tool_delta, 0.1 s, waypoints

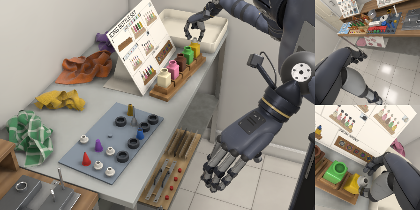R 167 860 1602, 0 100 0, -87 0 50, 35, tips 15 22 124, 23 71 126, 7 71 126, -10 41 61, -22 40 56. L 144 560 523, 0 100 0, 90 0 44, 96, tips 15 12 123, 21 -106 124, 4 -106 125, -13 -107 122, -28 -104 102. Camera 997, 0 62 79, 100 0 0

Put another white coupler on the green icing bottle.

R512502474499500501499t500500500i500501500m500500500r500500503l501500502 L500500500
